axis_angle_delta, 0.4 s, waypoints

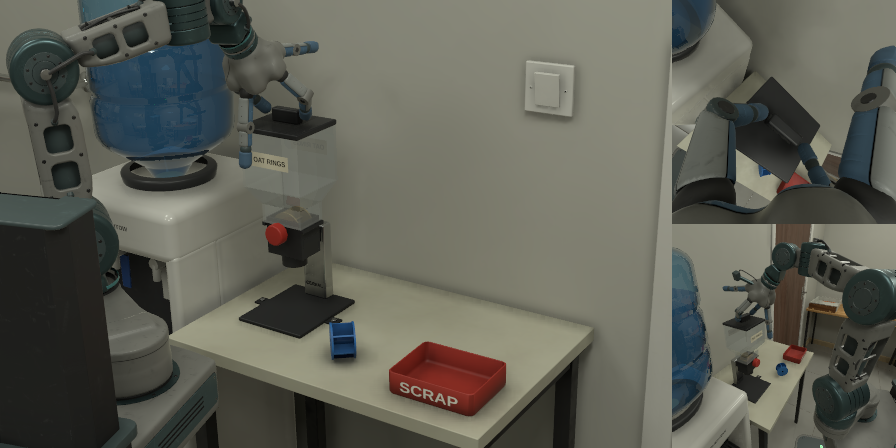R 515 -77 1165, 59 -16 -79, -26 -96 0, 64, tips 0 -41 157, 124 0 138, 0 42 158, -125 0 138. Camera -1155 -788 1659, 87 33 -36, 34 -94 -4

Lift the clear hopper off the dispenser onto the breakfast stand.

position: 0.3 0.0 -0.8; rotation: -0.72 -0.26 -0.64 0.2; thumb: 0.0 0.0 0.0; index: 0.0 0.0 0.0; middle: 0.0 0.0 0.0; ring: 0.1 0.0 0.0
